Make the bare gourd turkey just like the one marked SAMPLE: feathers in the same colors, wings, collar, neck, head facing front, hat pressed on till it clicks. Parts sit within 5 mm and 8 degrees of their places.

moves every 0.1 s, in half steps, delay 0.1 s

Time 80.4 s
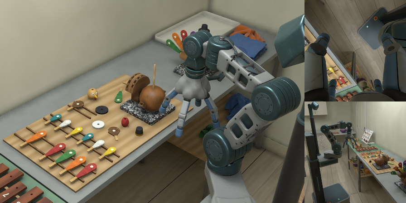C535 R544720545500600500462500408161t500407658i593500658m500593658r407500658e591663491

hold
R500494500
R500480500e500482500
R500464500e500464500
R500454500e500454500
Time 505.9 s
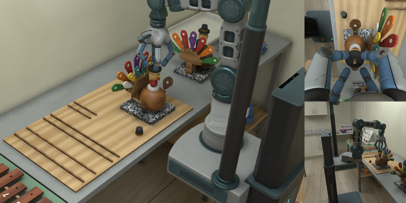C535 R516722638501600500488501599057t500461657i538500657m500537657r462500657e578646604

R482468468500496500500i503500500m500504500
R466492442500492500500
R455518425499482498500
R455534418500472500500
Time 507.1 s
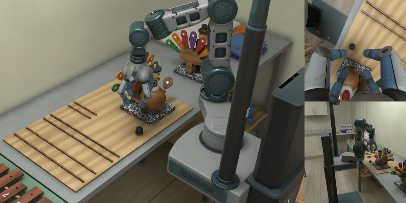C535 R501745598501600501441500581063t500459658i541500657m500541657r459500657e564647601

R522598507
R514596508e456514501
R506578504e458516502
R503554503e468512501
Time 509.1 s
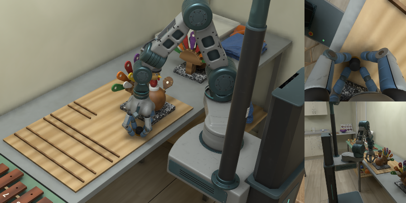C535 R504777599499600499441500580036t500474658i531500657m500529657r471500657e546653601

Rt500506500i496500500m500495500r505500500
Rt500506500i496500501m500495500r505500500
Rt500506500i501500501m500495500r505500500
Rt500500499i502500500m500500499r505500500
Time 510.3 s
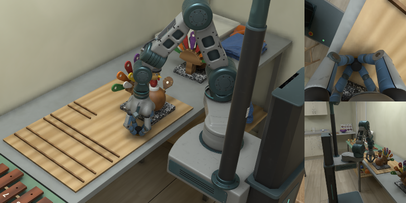C535 R504777599499600499441500580022t500483657i522500656m500524657r480500656e546653601

R501464502i491500496m500484493r510501496
R502436506t500509496
R505414513i490500495m500483492r511501495
R508404523t500511494i488501494m500481490r513501493
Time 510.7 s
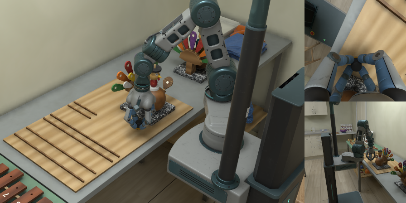C535 R504765600499600499441500580022t500483657i522500656m500524657r480500656e556649602

R512402532i487501494m500480490r514501493
R514402538i488501494r513501493
R514404544i488501494m500481491r513501493
R515408548
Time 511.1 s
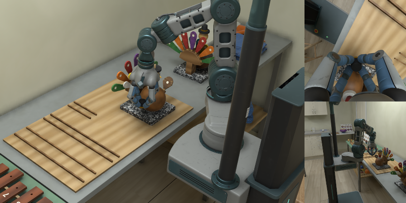C535 R507744608499600499441500580022t500483656i521500655m500523657r480500656e572646602

R517410551
R520412554
R519414557t500510495i488501494r513501494
R520416561i488501494r513501494
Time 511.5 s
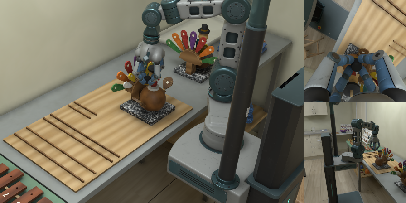C535 R510725619499600499440500580022t500483656i521500655m500523657r480500656e580646602

R521420565501502497500i487501494r513501494
R523440568i488501494r513501493
R522474573i488501494r513502493
R519508559i488501494r513502494
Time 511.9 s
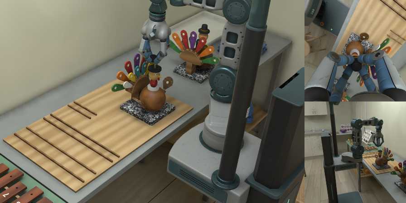C535 R515713633499600499441500581022t500483656i521500655m500523657r480500656e580646602

R509532531i487502494r513502494
R502534506i487502494r513502494
Ri487502494r513502494
R500504500i487502494r513502494
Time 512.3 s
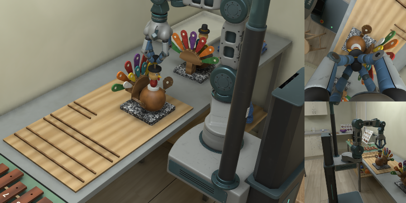C535 R516718637500600499441500581022t500483656i521500655m500523657r480500656e580646603

Ri487502494r513502494
Ri487502494r513502494
Ri487502494r513502494
R500502500501500504500t500510496i487502494m500480490r513502494
R499506498502500506500i487502494r513502494
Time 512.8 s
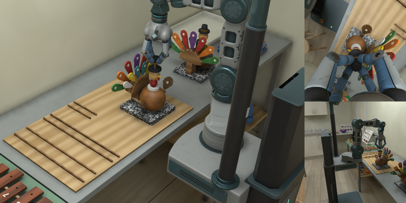C535 R516718637499600500441499581022t500483657i521500655m500523657r480500656e580646603

R499510498i487502494r513502494
R500510500t500510495i487502494r513502494
R500512500i487502494r513503494
R500510500i487502494r513503494
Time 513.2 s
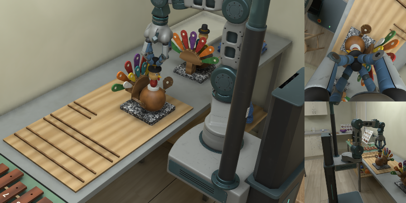C535 R516721637497600500441498581022t500483657i521500655m500523657r480500656e581646602

R500510500i487502494r513503494
R500510500i487503494r513503494
R500510500i487503494r513503494
R500510500i487503494r513503494
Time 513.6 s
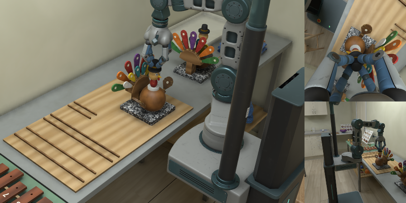C535 R516723637497600500441498581022t500483657i521500655m500523657r480500656e581646603

R500512500i487503494r513503494
R500512500i487503494r513503494
R500514500i487503494r512503494
R500516500i487503494r512503494
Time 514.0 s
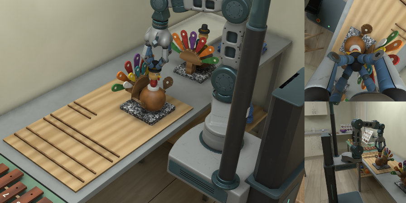C535 R516724637497600501441498581022t500483657i521500655m500523657r480500656e580646603

R498500501500500500500i487503494r512503494
R500500500t500509496i487503494r512503494
Ri487503494r512503494
Ri487503494r512503494
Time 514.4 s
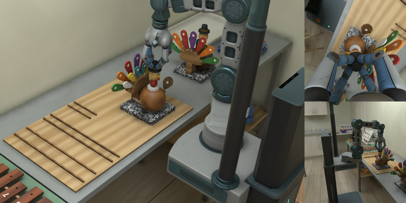C535 R516724637497600501441498581022t500483657i521500655m500524657r480500656e581646603

Ri487503494r512503494
Ri487503494r512503494
Ri487503494r512503494
R500500500i487503494r512503494
R500498500i487503494r512503494
R500496500i487503493r512503494
R499494498i487503493r512504494
Ri487503493m500479489r512504494
R500500500i487503493r512504494
Rt500509496i487503493r512504494
Ri487503494r512504494
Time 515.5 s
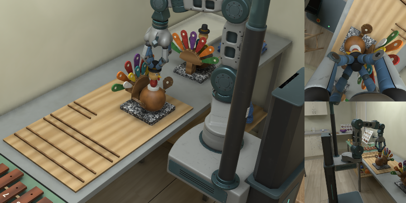C535 R516724637497600501441498581022t500483657i521500655m500523657r480500656e581646603

Ri487503494r512504494
Ri487503494r512504494
Ri487503493r512504494
Rt500505498i493502497m500488495r507502497
Rt500501500i499500500m500499500r501500500
Rt500498500i502500500m500502500r498500500
Rt500496500i504500500m500504500r496500500
R500498500t500487500i510500500m500509499r490500500
R500490500t500474500i524500501m500521499r477500500
R499476498i520500502m500517500r480500501
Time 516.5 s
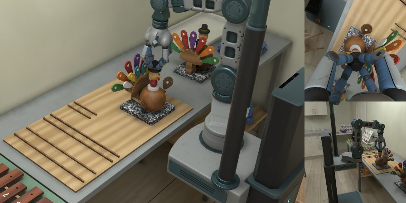C535 R516723637497600501441498581037t500474657i528500656m500530657r474500657e581646602

R499460498t500486500i512500501
R493450488r494500500
R481450464497500499500i501500500m500501500
R472464436
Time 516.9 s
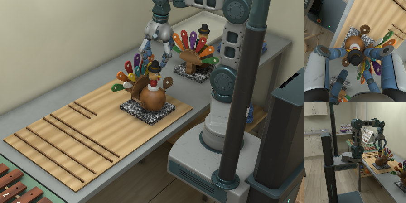C535 R516716636497600501441497581070t500456657i544500657m500544657r457500658e582646602

R468484414
R471488402
R471476404
R472472419
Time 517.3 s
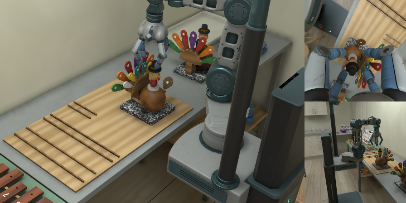C535 R509710617497600500441498581070t500456657i544500657m500544657r456500657e581646601

R472480440
R476494462
R486500484
hold
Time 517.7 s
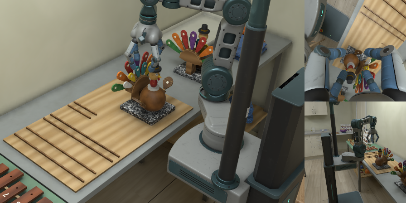C535 R504706605497600500441498581070t500456657i544500657m500544657r456500657e577646601

hold
hold
hold
hold
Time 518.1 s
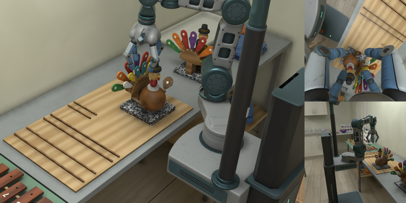C535 R504706605497600500441499581070t500456657i544500657m500544657r456500657e577646601

hold
hold
hold
hold
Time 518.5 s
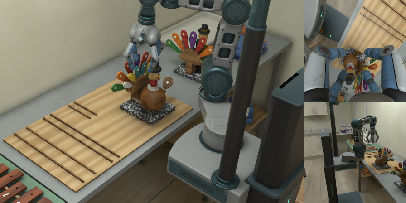C535 R504706605497600500441499581070t500456657i544500657m500544657r456500657e577646601

hold
hold
hold
hold
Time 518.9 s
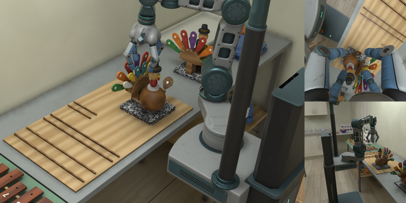C535 R504706605497600500441499581070t500456657i544500657m500544657r456500657e577646601

done
